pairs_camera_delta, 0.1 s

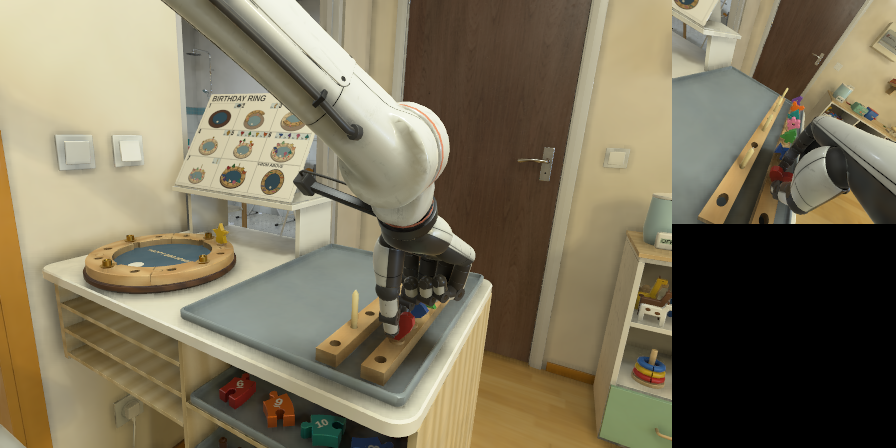R 91 137 564, -8 93 35, 56 -25 79, 5, tips 22 48 176, 23 85 178, 9 62 105, -14 57 94, -31 56 84. Base. Camera 326, 4 -97 -24

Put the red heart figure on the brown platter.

grip=-5 thumb thumb_x=+0 thumb_y=+4 thumb_z=+0 index index_x=+0 index_y=-4 index_z=+0 middle middle_x=+0 middle_y=+0 middle_z=+0 ring ring_x=+0 ring_y=+0 ring_z=+0 little little_x=+0 little_y=+0 little_z=+0 | base forward=+0 left=+0 turn_left=+0.0
